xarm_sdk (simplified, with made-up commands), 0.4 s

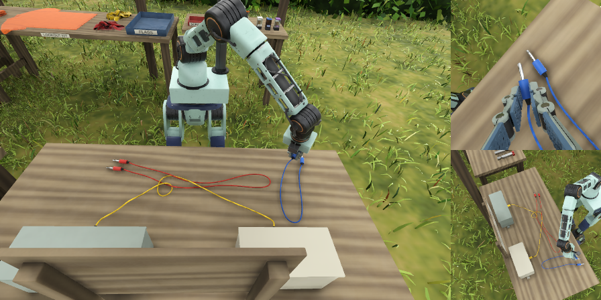R 406 412 70, -33 26 -91, 63 78 0, 14. Base. Camera 985 44 697, -69 10 -71, 8 99 6
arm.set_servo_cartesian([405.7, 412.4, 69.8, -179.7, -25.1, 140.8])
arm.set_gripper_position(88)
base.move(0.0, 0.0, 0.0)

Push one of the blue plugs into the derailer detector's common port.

arm.set_servo_cartesian([433.4, 385.0, 85.2, -179.6, -25.1, 123.0])
arm.set_gripper_position(0)
base.move(0.1, 0.0, 0.0)
